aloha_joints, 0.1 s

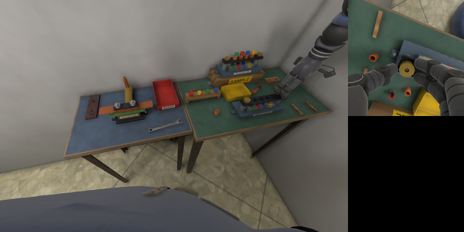R joints 128 48 -131 107 -72 19 8, 735 -383 108, 1 0 -100, -71 71 -1, 29, tips 0 -27 177, 15 25 178, -15 25 178. Torso joints 547. Base. Camera 127 13 554, 57 16 -80, 27 -96 -1
[2.227, 0.843, -2.282, 1.871, -1.265, 0.331, 0.141, 0.19, 0.000, -0.027, 0.177, 0.015, 0.025, 0.178, -0.015, 0.025, 0.178, 0.547, 0.000, 0.000, 0.000]

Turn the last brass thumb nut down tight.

[2.240, 0.835, -2.307, 1.871, -1.243, 0.341, -0.275, 0.19, 0.000, -0.027, 0.177, 0.015, 0.024, 0.178, -0.015, 0.025, 0.178, 0.548, 0.000, 0.000, 0.000]
